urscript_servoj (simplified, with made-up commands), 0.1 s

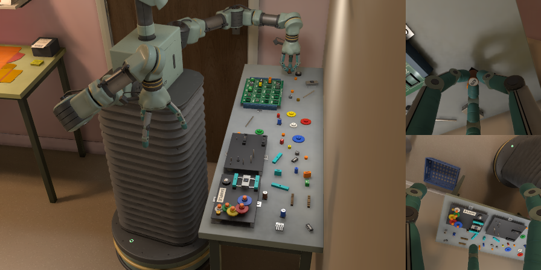R joints 170 77 -131 113 -135 164 53, 285 -443 321, 0 0 -100, 0 100 0, 142, tips 0 -82 147, 71 41 147, -71 41 147. L joints 74 71 -72 75 -131 110 68, 468 568 46, 1 0 -100, -18 98 0, 12, tips 0 14 147, 13 -7 146, -12 -7 147. Torso joints 342. Base. Camera 905 -1489 1164, -33 74 -59, 92 38 -4
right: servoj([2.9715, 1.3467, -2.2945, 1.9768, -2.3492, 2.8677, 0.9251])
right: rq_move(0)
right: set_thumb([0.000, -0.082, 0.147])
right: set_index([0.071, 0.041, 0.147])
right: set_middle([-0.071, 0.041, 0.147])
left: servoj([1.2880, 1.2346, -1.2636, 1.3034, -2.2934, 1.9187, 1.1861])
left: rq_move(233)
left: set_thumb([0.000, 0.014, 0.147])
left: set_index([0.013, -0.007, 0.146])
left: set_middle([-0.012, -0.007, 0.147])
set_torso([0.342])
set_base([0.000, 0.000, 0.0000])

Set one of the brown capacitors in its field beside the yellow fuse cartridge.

left: servoj([1.3034, 1.2353, -1.2671, 1.3063, -2.3001, 1.9376, 1.1799])
left: rq_move(255)
left: set_thumb([0.000, 0.009, 0.144])
left: set_index([0.006, -0.004, 0.143])
left: set_middle([-0.004, -0.002, 0.143])
